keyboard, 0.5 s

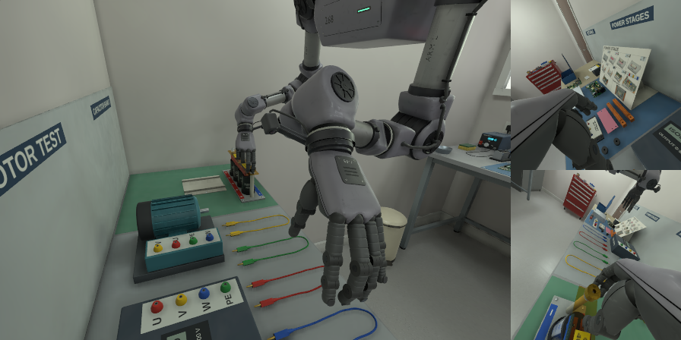R -15 361 895, 0 100 -1, 10 -1 -100, 44, tips 15 20 124, 24 83 126, 5 75 126, -11 40 66, -27 38 60. L 80 223 244, -19 98 -6, -26 1 96, 96, tips 15 12 123, 26 -105 124, 5 -106 125, -16 -106 122, -40 -102 103. Base. Camera 499, 1 39 92, 100 -2 0

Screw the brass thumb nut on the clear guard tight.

R> d5 s44 q5 x8 index 0 -1 0 middle 0 0 -1
